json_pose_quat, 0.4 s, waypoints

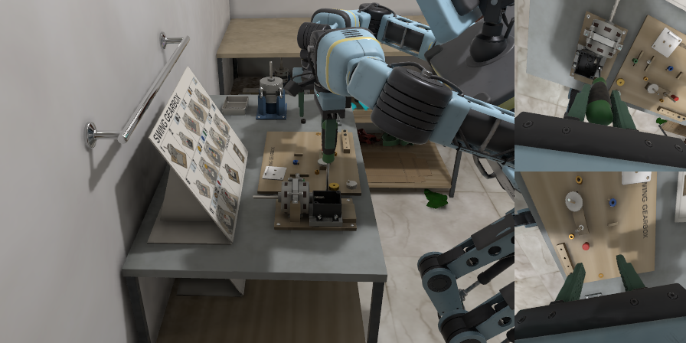R 482 -269 126, 0 0 -100, 100 -6 0, 52. L 472 21 190, -1 1 -100, 8 -100 -1, 33. Base. Camera 596 1053 721, 3 -86 -51, -100 -1 -3
{"right": {"position": [0.482, -0.269, 0.126], "rotation": [0.000, 0.728, 0.686, -0.001], "gripper": 0.052}, "left": {"position": [0.472, 0.021, 0.190], "rotation": [0.004, -0.999, -0.041, 0.005], "gripper": 0.033}, "base": [0.000, 0.000, 0.000]}

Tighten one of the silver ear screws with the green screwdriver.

{"right": {"position": [0.481, -0.268, 0.126]}, "left": {"position": [0.472, 0.021, 0.186], "rotation": [0.000, -0.909, 0.417, 0.007], "gripper": 0.000}}
